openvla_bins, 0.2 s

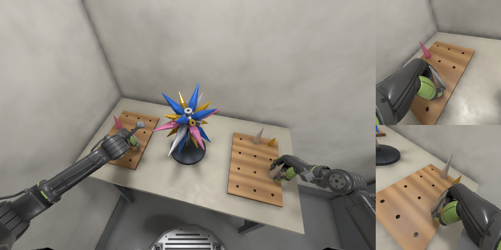R 338 188 660, -35 60 72, -6 -78 62, 11, tips 15 28 124, 15 65 125, 6 44 72, -10 40 63, -21 39 57. L -229 76 743, 27 41 87, 64 60 -48, 11, tips 15 -29 124, 16 -66 125, 6 -43 72, -10 -41 64, -22 -40 58. Base. Head 0 52. Camera 1417, 0 -62 -79

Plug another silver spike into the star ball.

128 119 117 128 128 131 0 128 128 128 128 128 128 128 128 126 128 128 126 128 129 126 129 121 119 128 129 127 0 128 127 128 127 129 128 128 128 126 128 128 127 129 128 127 128 128 128 128 128
